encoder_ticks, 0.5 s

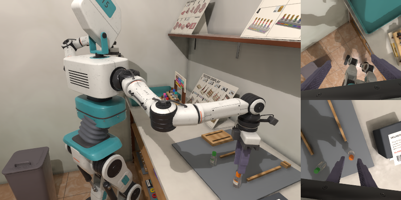R joints 104 121 -97 81 -98 94 -160, 134 -723 909, 0 0 -100, -86 -51 0, 40. L joints 129 60 -98 116 -61 105 -91, 351 266 1116, 0 0 -100, 51 -86 0, 128. Torso joints 360. Base. Camera -528 -824 1407, 72 59 -36, 63 -78 -1
3236,3421,949,2972,933,3123,224,40,3517,2736,933,3370,1354,3239,1008,128,360,0,0,2048

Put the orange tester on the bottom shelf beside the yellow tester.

3238,3422,898,2964,939,3073,221,34,3517,2736,934,3369,1354,3239,1007,128,359,0,0,2048
